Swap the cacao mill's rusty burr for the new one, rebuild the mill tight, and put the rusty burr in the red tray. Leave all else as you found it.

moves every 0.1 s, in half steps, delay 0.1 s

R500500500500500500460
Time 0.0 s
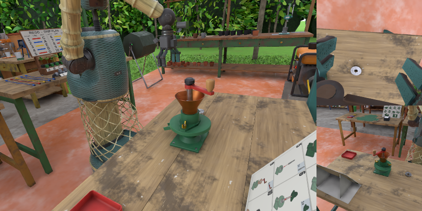C524 R512554501500600500566500575112e408435494

R501496489500508500460
R500492471500520500460
R502486445500538500462
R503478419500556500500
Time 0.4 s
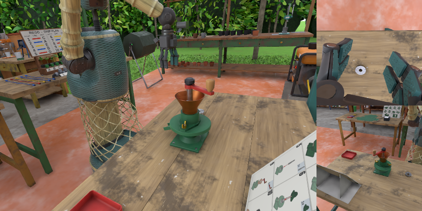C524 R512553497500600501574500568065e408435495

R505472401500568500500e498496508
R507470388500576500500e505498507
R506468381498580499500e513500511
R504468380498582499500e519504511
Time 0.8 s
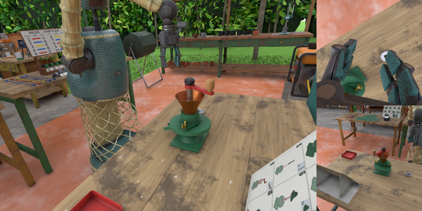C524 R513546474500600501598500520056e408434496

R505468383498582499500e526508510
R506468381499582502500e533512505
R506468381499582502500e539518501
R506470381497582501500e542522496
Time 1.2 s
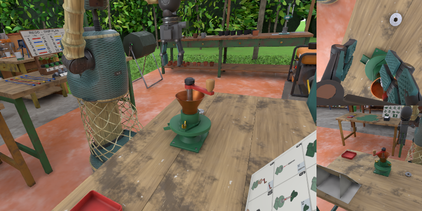C524 R514539447500600501591501458056e413436497

R504472389497576501500
R504474400498568499500
R504480422498554499500
R503486448497536501500
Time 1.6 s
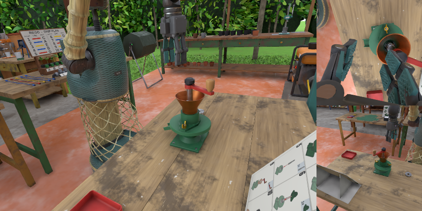C524 R515533424500600501555501416056e422442495

R502492472497520501500
hold
R501500498
R500498500
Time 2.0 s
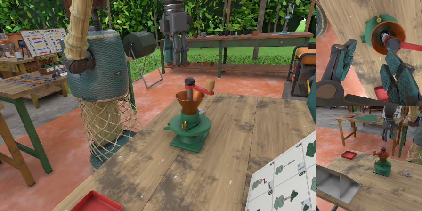C524 R515532419500600500543500410056e425445493

hold
hold
B502500500
B511500500
B524500501
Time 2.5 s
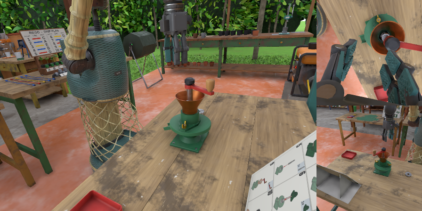C524 R516531418500600500544500410056e426445493

B533500501
B533500500
B524500500
hold
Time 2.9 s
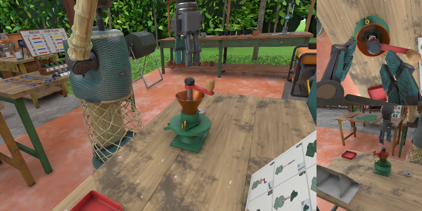C524 R526532410499600500544500410056e435445485

hold
hold
hold
hold
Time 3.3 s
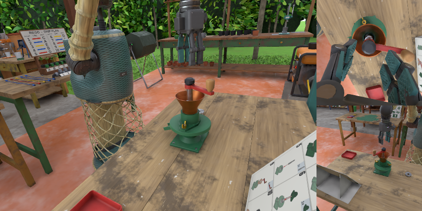C524 R527531409500600500544500410056e437445483

hold
hold
hold
hold
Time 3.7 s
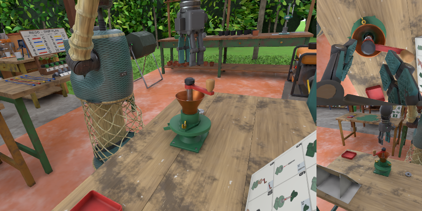C524 R527531409500600500544500410056e437445483

hold
R496514503
R496528503
R495532502
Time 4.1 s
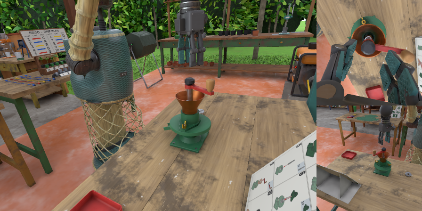C524 R527533409500600500544500410056e437445483

R496528500500502500500
R496514503
R499504502
hold
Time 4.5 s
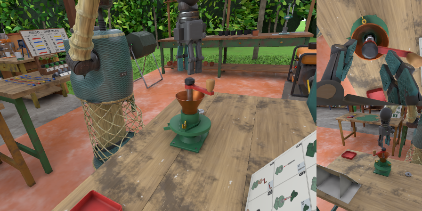C524 R526538409500600500543500410056e438445483

hold
R502512501
R502524501500498500500
R502532501
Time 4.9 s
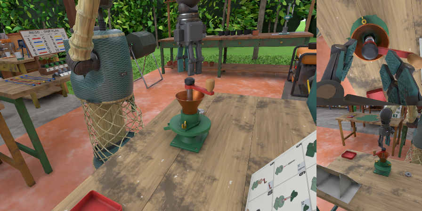C524 R526540409500600500543500410056e438445483

R502536501
R500532500499500497500
R500524500
R499510502
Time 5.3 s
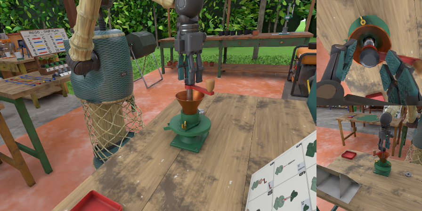C524 R527547409500600500544500410056e440447482

hold
hold
R500500500500500500460
R500500500500500500460
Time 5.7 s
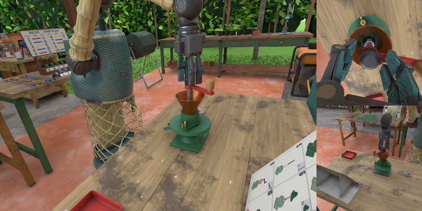C524 R527548409501600500544499410056e440447482

R500500500500500500460
R500498500500500500462
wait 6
R501498503
hold
hold
R501498503499452502500e476502471
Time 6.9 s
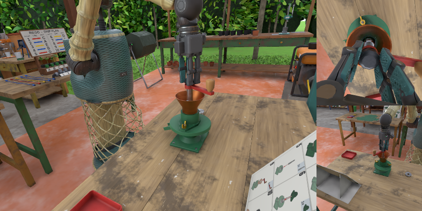C524 R527548409501600500544499410033e440447482

R501498503499402502500
R499498502500386500500
R499496502500392500500
R501496503500434500500
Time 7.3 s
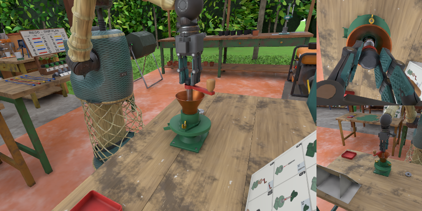C524 R527548409500600499586500449033e433448473

R501496503503476499500
hold
R501496503500500500500
R499498502
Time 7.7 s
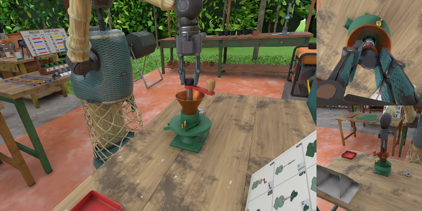C524 R527548409500600500597500476033e430449468

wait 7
R499498502500500500510
R499498502500500500509
hold
hold
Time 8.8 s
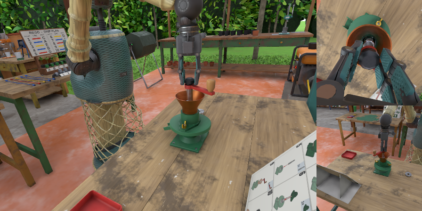C524 R527549409500600500597500476043e430449468

hold
R505500498
R512500497
R510500485
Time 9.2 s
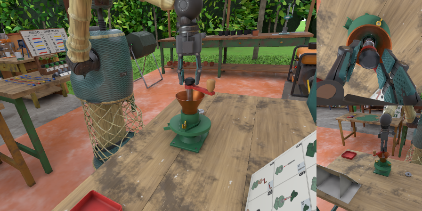C524 R527548409500600500597500476042e430449468

R498500463
R486500460
R477500482
R481500517
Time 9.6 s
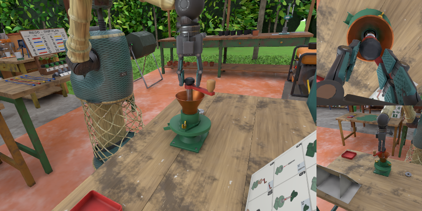C524 R525548403500600500597500476042e429451465

R497496543
R506494556
R506494561
R515496543
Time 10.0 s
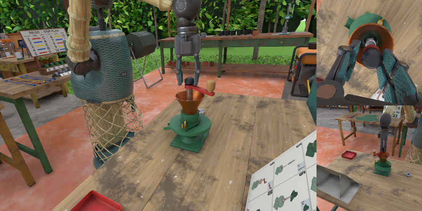C524 R526549410501600499597499476044e429448470

R522494519e513508500
R517496488
R502502459
R493502446
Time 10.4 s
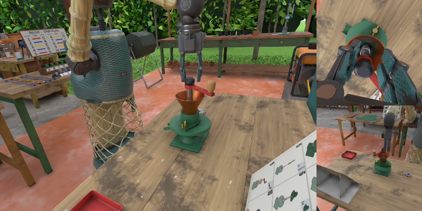C524 R529548414500600499597500476043e431448471

R493502441
R484502459
R476502484
R481502516
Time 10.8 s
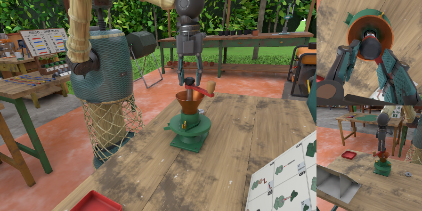C524 R526548403500600500597500476042e430451466

R495496542
R506494556
R506494561
R513494542e507494514
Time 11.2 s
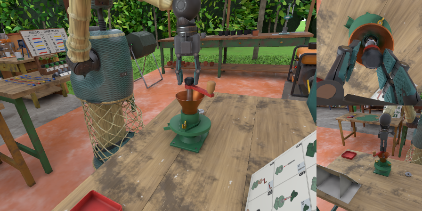C524 R526548410501600499597499476044e429448470

R522494519
R518496486
R506502461
R493502446
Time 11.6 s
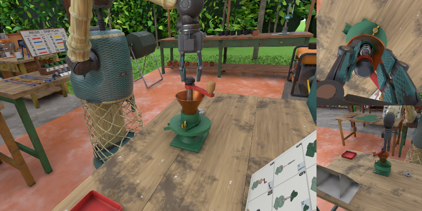C524 R529547414500600499597500476044e431448471

R491502440
R486502460
R478502485
R481500516
